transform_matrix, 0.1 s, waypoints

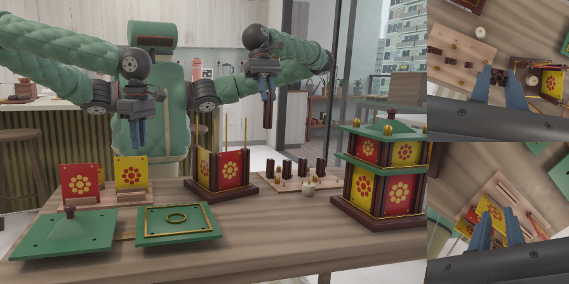R 657 -86 930, 0 0 -100, 81 -58 0, 20. L 619 314 1047, 45 6 -89, 13 -99 0, 21. Camera 1490 -108 1115, -94 26 -22, 27 96 1
right matrix: 0.583 0.813 0.001 0.657 0.813 -0.583 0.002 -0.086 0.003 0.000 -1.000 0.930; gripper: 0.020
left matrix: 0.884 0.125 0.451 0.619 0.111 -0.992 0.058 0.314 0.455 -0.001 -0.891 1.047; gripper: 0.021

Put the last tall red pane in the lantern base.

right matrix: 0.449 0.894 0.000 0.657 0.894 -0.449 0.002 -0.129 0.002 -0.001 -1.000 0.929
left matrix: 0.888 0.099 0.450 0.601 0.086 -0.995 0.050 0.271 0.452 -0.006 -0.892 1.075; gripper: 0.000
